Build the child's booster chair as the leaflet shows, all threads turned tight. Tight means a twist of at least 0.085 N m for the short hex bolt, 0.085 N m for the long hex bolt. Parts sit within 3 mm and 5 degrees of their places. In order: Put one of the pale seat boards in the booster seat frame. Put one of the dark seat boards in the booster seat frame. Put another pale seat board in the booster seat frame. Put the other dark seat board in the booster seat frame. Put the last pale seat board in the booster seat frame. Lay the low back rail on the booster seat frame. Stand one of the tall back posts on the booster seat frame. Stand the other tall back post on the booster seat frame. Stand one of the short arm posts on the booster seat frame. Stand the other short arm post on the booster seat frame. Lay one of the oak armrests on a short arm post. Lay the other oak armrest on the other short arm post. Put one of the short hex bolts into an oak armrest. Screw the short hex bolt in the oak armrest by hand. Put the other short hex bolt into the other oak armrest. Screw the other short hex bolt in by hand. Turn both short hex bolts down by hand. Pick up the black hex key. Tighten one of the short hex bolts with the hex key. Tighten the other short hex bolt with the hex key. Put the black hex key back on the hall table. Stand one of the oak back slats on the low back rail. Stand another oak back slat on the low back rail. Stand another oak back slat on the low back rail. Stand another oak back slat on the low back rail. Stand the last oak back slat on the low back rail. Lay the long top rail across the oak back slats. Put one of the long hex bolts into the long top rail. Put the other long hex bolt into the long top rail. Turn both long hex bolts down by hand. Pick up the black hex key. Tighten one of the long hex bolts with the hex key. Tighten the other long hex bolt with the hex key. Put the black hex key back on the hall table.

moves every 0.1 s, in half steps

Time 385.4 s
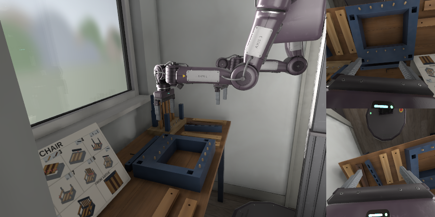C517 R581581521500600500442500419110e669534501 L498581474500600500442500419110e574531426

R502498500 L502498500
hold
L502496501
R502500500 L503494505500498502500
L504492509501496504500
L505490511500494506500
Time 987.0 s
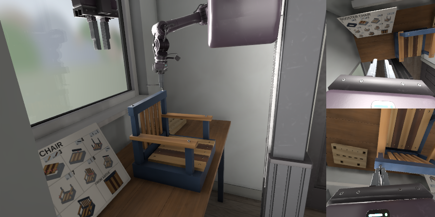C517 R495551509493600502475500403005e564460537 L457500392500600500562500578020e480424322

R502500501500538500500
R504500501500538500500
R504500501500536500500
R504500501500534500500
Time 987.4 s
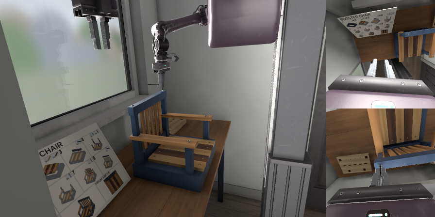C517 R495551509494600504448500414005e563461537 L456500392500600500562500578020e480424322

R502500500500522500500
R502500500
hold
hold
hold
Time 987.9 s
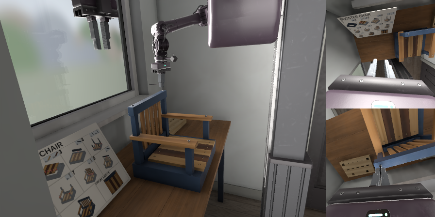C517 R495551509494600504440500420005e563462537 L457500392500600500562500578020e480424322

R504500499502498500500
R502498500502492500500e494492500
R502498500500488500500
R502494500500496500500
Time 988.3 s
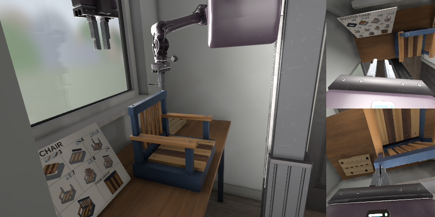C517 R495551509494600504444500417005e563461537 L456500392500600500562500578020e480424322

R504490499500506500500
R502490500500504500500
R501490498500496500500
R501488498
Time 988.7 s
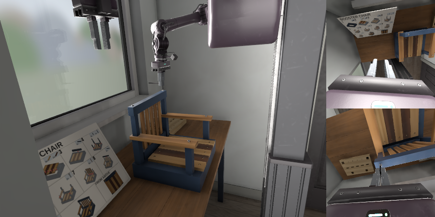C517 R495549509494600504444500417005e563460537 L457500392500600500562500578020e480424322

R502488500500500500500
R502492500
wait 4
R501498498
hold
R501498498
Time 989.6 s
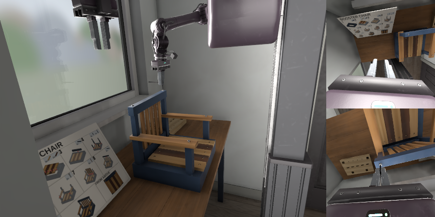C517 R495548509495600504444500417005e563460537 L457500392500600500562500578020e480424322

hold
hold
R502498500500492500500
R502498500500482500500
R501498498500474500500
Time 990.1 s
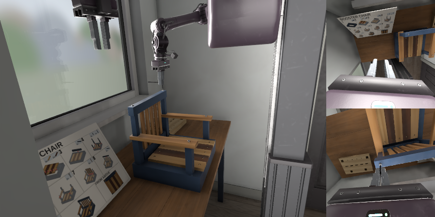C517 R495548509494600504447500415005e563460537 L457500392500600500562500578020e480424322

R503498497500468500500
R504500499500464500500
R504500499500462500500
R502498500500462500500
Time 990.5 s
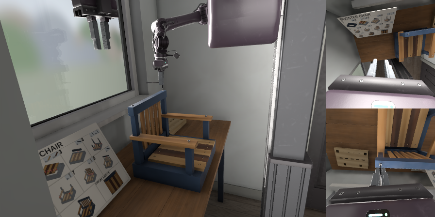C517 R495548509494600502470500404005e564460537 L457500392500600500562500578020e480424322

R501498498500464502500e500490500
R503498497500464502500
R503498497500462500500
R501498498500462500500
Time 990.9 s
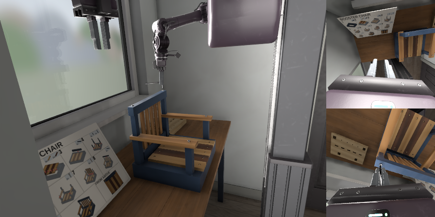C517 R495548509493600500503500400005e565458537 L457500392500600500562500578020e480424322

R501498498500464500500
R504498499500464500500
R504498499500462500500
R501498498500462500500
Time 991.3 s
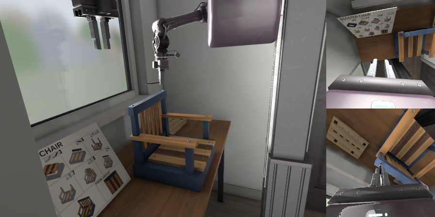C517 R495548509493600498531500405005e565458537 L456500392500600500562500578020e480424322

R501498498500464500500
R503498497500464500500
R503498497500462500500
R504498499500462500500
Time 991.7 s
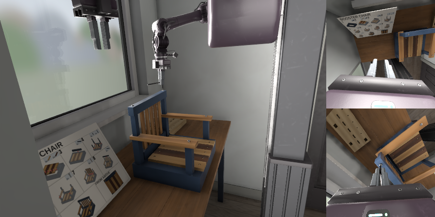C517 R495548508494600496557500418005e565458537 L457500392500600500562500578020e480424322

R504498499500462500500e491490498
R504500499500464500500
R503498497500464502500
R503498497500462502500
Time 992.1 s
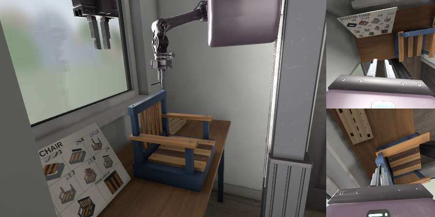C517 R496548508495600495578500438005e565456537 L457500392500600500562500578020e480424322

R504498499500462500500
R504500499500464500500
R502498500500464500500
R501498498500462500500
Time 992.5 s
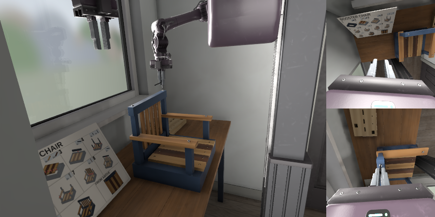C517 R496548508497600493593500463005e564456537 L457500392500600500562500578020e480424322

R503498497500462500500
R504498499500464500500
R504498499500464500500e489490497
R504498499500462500500
